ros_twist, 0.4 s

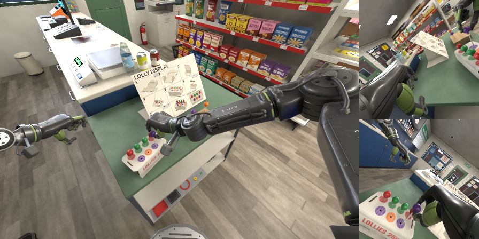R 457 120 935, 22 34 -92, 51 76 40, 10, tips 15 29 124, 15 65 125, 7 45 63, -10 42 56, -22 42 51. L 458 417 927, 33 -17 -93, -83 42 -37, 28, tips 16 -17 107, 16 -77 108, 6 -44 74, -10 -41 66, -22 -39 59. Base. Camera 103 5 1383, 69 2 -72, 2 -100 0

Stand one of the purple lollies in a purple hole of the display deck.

right_twist: {linear: {x: -0.003, y: 0.017, z: -0.006}, angular: {x: 0.00, y: 0.00, z: 0.00}}
right_gripper: {position: 0.000}
right_thumb: {thumb_x: 0.000, thumb_y: 0.000, thumb_z: 0.000}
right_index: {index_x: 0.000, index_y: 0.000, index_z: 0.000}
right_middle: {middle_x: 0.000, middle_y: 0.000, middle_z: 0.000}
right_ring: {ring_x: 0.000, ring_y: 0.000, ring_z: 0.000}
right_little: {little_x: 0.000, little_y: 0.000, little_z: 0.000}
left_twist: {linear: {x: 0.000, y: 0.001, z: -0.001}, angular: {x: 0.00, y: 0.00, z: 0.00}}
left_gripper: {position: 0.028}
left_thumb: {thumb_x: 0.000, thumb_y: 0.000, thumb_z: 0.000}
left_index: {index_x: 0.000, index_y: 0.000, index_z: 0.000}
left_middle: {middle_x: 0.000, middle_y: 0.000, middle_z: 0.000}
left_ring: {ring_x: 0.000, ring_y: 0.000, ring_z: 0.000}
left_little: {little_x: 0.000, little_y: 0.000, little_z: 0.000}
cmd_vel: {linear: {x: 0.000, y: 0.000}, angular: {z: 0.000}}
